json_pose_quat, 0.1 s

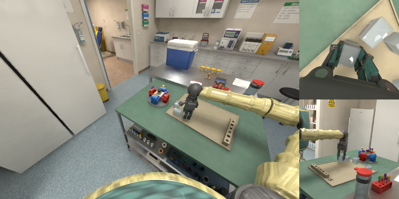R 584 -401 59, -1 0 -100, 94 -34 0, 39. Base. Head -12 40. Camera 134 -18 644, 75 -15 -64, -20 -98 0
{"arm": {"position": [0.584, -0.401, 0.059], "rotation": [0.000, 0.818, 0.576, -0.003], "gripper": 0.039}, "base": [0.000, 0.000, 0.000], "head": [-0.201, 0.694]}

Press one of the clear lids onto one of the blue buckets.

{"arm": {"position": [0.588, -0.400, 0.094], "rotation": [0.000, 0.820, 0.572, -0.004], "gripper": 0.023}, "head": [-0.199, 0.694]}
